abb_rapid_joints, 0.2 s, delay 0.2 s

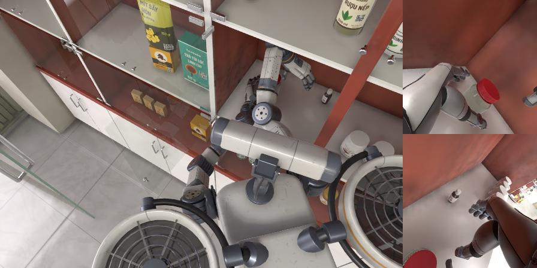R joints 87 -16 49 52 -102 -115 75, 497 -311 1458, 0 -1 -100, -53 -85 1, 80, tips 15 -1 124, 21 94 125, 4 94 125, -12 95 122, -28 96 107. L joints 46 -6 -58 73 -14 -35 131, 565 -220 1369, 33 -92 -23, -94 -34 1, 96, tips 15 10 124, 21 -104 125, 4 -104 125, -13 -105 122, -28 -103 103. Torso joints 936. Camera -223 168 2466, 49 -5 -87, -21 -98 -6
T_ROB_R: MoveAbsJ [87.1,-16.5,48.9,52.3,-102.2,-115.0,75.2], vmax, fine, tool0;
T_ROB_R: g_MoveTo 80.1;
T_ROB_R: Set_thumb [15.2,-0.8,124.4];
T_ROB_R: Set_index [21.0,94.4,125.2];
T_ROB_R: Set_middle [4.1,94.1,125.3];
T_ROB_R: Set_ring [-12.4,95.0,121.7];
T_ROB_R: Set_little [-28.0,95.8,106.7];
T_ROB_L: MoveAbsJ [45.7,-6.1,-57.7,73.1,-13.9,-35.5,131.2], vmax, fine, tool0;
T_ROB_L: g_MoveTo 96.0;
T_ROB_L: Set_thumb [15.1,10.4,123.6];
T_ROB_L: Set_index [21.1,-103.7,124.9];
T_ROB_L: Set_middle [4.0,-104.3,125.3];
T_ROB_L: Set_ring [-12.5,-104.9,121.6];
T_ROB_L: Set_little [-28.2,-103.2,102.9];
Set_torso [935.7];

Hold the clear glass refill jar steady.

T_ROB_R: MoveAbsJ [87.2,-16.4,48.9,52.2,-102.2,-115.0,75.2], vmax, fine, tool0;
T_ROB_R: g_MoveTo 80.4;
T_ROB_R: Set_thumb [15.3,-1.1,124.3];
T_ROB_R: Set_index [20.9,94.7,125.0];
T_ROB_R: Set_middle [4.1,94.0,125.3];
T_ROB_R: Set_ring [-12.4,94.8,121.7];
T_ROB_R: Set_little [-27.1,96.2,106.5];
T_ROB_L: MoveAbsJ [51.3,-13.5,-63.1,56.2,-21.8,-29.8,145.0], vmax, fine, tool0;
T_ROB_L: g_MoveTo 88.1;
T_ROB_L: Set_thumb [15.2,1.1,124.9];
T_ROB_L: Set_index [21.1,-98.5,125.5];
T_ROB_L: Set_middle [4.0,-100.5,125.3];
T_ROB_L: Set_ring [-12.5,-99.8,121.6];
T_ROB_L: Set_little [-28.1,-98.6,105.2];
